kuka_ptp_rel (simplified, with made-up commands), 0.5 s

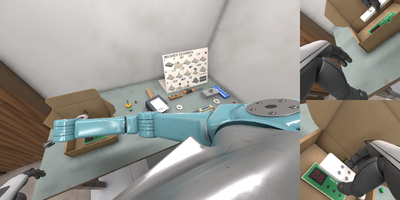R joints 50 -11 -64 71 0 -93 76, 499 79 107, 0 0 -100, 97 -26 0, 35, tips 15 21 124, 21 72 125, 4 72 125. L joints -11 27 7 139 27 -84 7, 350 282 132, 0 0 -100, -99 17 0, 73, tips 15 -3 124, 21 -90 125, 4 -91 125. Torso joints 370. Base. Head -35 49. Camera 112 -45 623, 54 -38 -75, -58 -82 0

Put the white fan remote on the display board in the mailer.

R: PTP_REL {A1 1.71, A2 0.41, A3 -8.70, A4 -7.97, A5 5.01, A6 8.02, A7 7.31}
R: GRIP(20.7)
L: GRIP(72.9)
